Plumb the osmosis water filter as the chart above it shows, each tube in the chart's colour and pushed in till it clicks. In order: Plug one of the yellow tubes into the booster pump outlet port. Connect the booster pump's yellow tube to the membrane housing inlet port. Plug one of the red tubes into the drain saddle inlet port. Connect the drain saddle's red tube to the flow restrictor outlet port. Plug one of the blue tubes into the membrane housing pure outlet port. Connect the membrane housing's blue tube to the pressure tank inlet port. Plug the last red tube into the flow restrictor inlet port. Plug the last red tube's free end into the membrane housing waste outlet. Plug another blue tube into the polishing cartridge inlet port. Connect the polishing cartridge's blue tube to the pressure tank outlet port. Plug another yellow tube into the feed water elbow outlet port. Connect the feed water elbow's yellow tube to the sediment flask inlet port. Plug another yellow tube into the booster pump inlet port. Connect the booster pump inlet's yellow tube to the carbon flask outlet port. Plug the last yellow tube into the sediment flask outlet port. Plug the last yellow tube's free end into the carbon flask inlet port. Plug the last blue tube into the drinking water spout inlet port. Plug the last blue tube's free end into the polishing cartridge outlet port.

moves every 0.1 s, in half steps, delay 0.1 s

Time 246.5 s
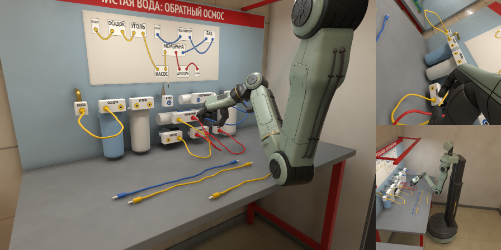C514 R530558491483587546403477506011t522535629i523578630m508552589r487549580e577569405

R628520504503538495500
R627520501503540495500
R626520498501542494500
R627520496502542492500
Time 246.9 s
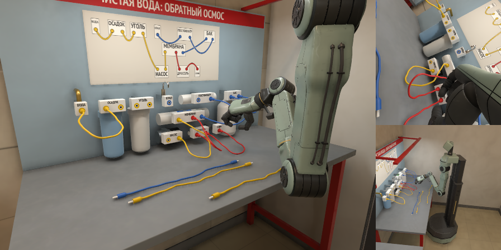C514 R558562492498586551408478534011t522535629i523578630m508552589r487549580e580570392

R626520494503542490500
R625522488501542489500
R623522483501542489500
R623522478501542489500
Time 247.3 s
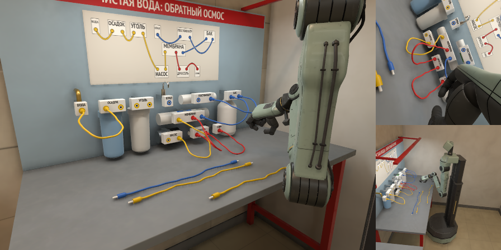C514 R586566490518585550422482560011t522535629i523578630m508552589r487549580e577570383

R624524474500542488500
R619524469498542487500
R607526467498536487500
R593528467498532487500
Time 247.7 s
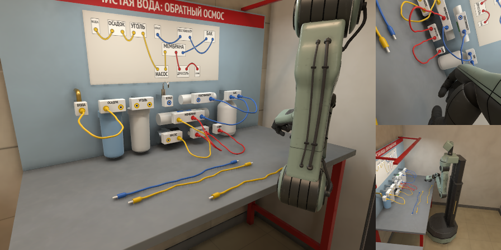C514 R616571483539583540444487582011t522535629i523578630m508552589r487549580e571569378

R576538469497526489500
R561550472498522492500
R538556480499514493500
R516552488
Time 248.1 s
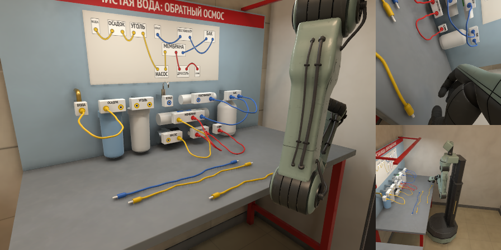C514 R629580477548581533456490589011t522535629i523578630m508552589r487549580e567568375

R503532495499502497500
R501512498498502499500
hold
hold
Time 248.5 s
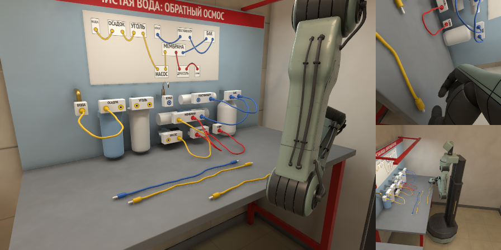C514 R630585476550581531457492590011t522535629i523578630m508552589r487549580e564567372

R497518496500504500500
R496538495500506500500
R497544494500506500500
R497540494t500501500i500498500
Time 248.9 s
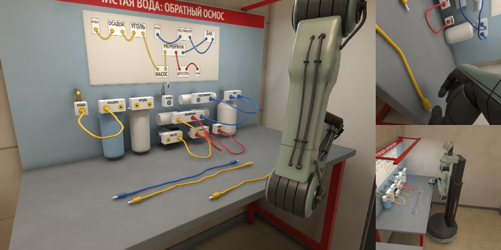C514 R630591475551581530460492591011t522535629i523578630m508552589r487549580e562567370

R497534496500502500500t500505500i501495500
R498528499
R500516500i501495500
R500506500i500495500
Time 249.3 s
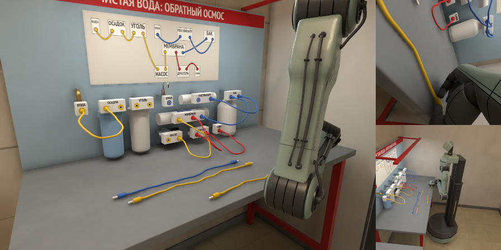C514 R629597475551581529462492592004t521539628i524574631m508552589r487549580e560566368

Ri500495500
Rt501501500i500495500
Rt501500499i500498499
Rt501505497i501494496m500500497r500500497
R501502498501500498500t502510495i502490494m501500496r500500496
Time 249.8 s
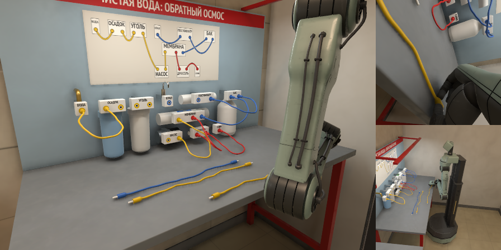C514 R629597475551581529462491592002t522540628i524570631m508552589r487549580e560566367

R500486500503500490500t502511495i502489494
R496466503506498481500t502512495i502488494m500500496r500500497
R485444510512494474500t501508497i501491497m500500496r500500497
R472432521513488473500t501505498i501495498m500500496r500500497
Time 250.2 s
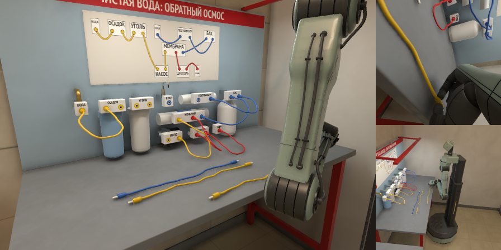C514 R629594475557576531460492592002t522540628i524569630m508552585r487549576e559565365

R455438537507480479500m500500496r500500497
R437450548501472489500m500500496r500501497
R417454557498464495500t501507497i501494497m500500496r500501497
R399456559496460495500i501492496m500501497r500501497
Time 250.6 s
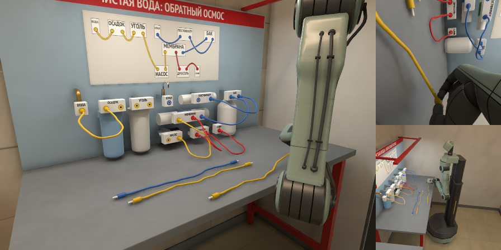C514 R617579485561564546444495582002t522540628i525569630m508552579r487549571e567566363

R390456552494458494500t501509496i501491496r500501497
R383458543493456496500t501511495i502490495m500502499
R379460534493456496500t501512495i502489494m500501499r500502499
R376462526492456493500t502513494i502488493
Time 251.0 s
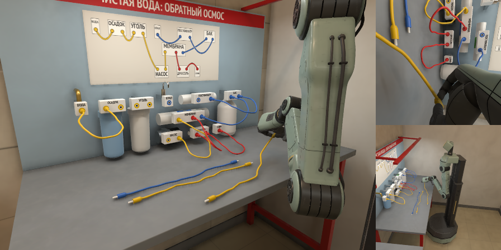C514 R596570495550564559423501564002t522540628i524569631m508554576r487551568e575568370

R375464516493456492500t502514494i502487493
R374468509492458489500i503487493
R372470501492458489500
R370472493492456489500
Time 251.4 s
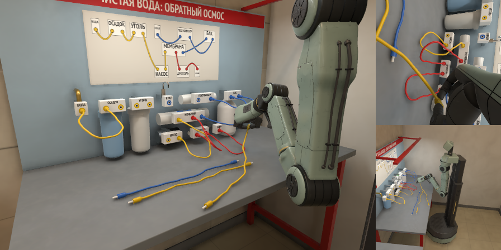C514 R568562499535564569408511537002t521540628i524569631m508554576r487552568e580570383

R371478486492458486500
R371484482492458482500
R371492478493460480500
R375498475491462479500
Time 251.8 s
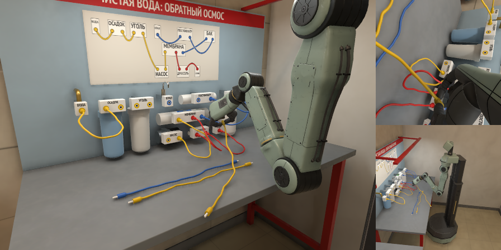C514 R538557497521564574403524506001t521541628i527569631m508554576r487552568e576570399

R376510476491464475500
R376524480493466471500
R387546491494470465500
R401566503497474460500t504512494i500486492
